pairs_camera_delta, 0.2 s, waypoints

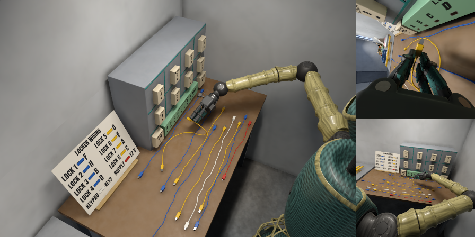R 97 1 1629, -66 75 -8, 31 37 88, 14. Base. Camera 1265, 0 -71 -71

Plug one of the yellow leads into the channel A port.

position x=-13 y=+22 z=-15 rotation rx=-6.5 ry=-7.1 rz=+0.7 grip=-14 | base forward=+0 left=+0 turn_left=+0.0
